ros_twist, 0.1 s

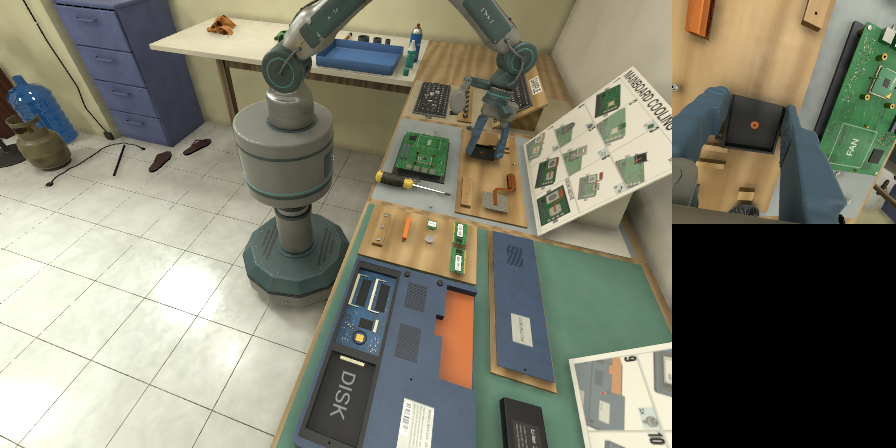R 611 -103 856, -15 -21 -97, -98 16 12, 64. Base. Camera 321 -961 1360, -9 69 -72, 99 15 2

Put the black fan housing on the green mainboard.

twist: {linear: {x: -0.002, y: 0.001, z: 0.008}, angular: {x: 0.00, y: 0.00, z: 0.00}}
gripper: {position: 0.057}
cmd_vel: {linear: {x: 0.000, y: 0.000}, angular: {z: 0.00}}
